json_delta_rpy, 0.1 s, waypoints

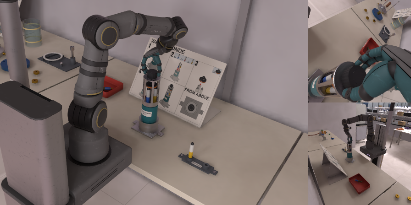R 412 2 274, 0 -12 -99, 2 99 -12, 48, tips 13 9 104, 20 69 105, 5 70 105. Base. Camera -592 -670 889, 71 46 -53, 58 -81 7

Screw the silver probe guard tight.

{"arm": {"position": {"x": 1.0, "y": 0.3, "z": -0.9}, "rotation": {"roll": 0.7, "pitch": 0.1, "yaw": 49.9}, "grip": 0.60, "thumb": {"thumb_x": 0.0, "thumb_y": 0.1, "thumb_z": 0.0}, "index": {"index_x": 0.0, "index_y": 0.7, "index_z": 0.0}, "middle": {"middle_x": 0.0, "middle_y": 0.2, "middle_z": 0.0}}, "base": {"forward": 0.9, "left": -0.2, "turn_left": 0.0}}
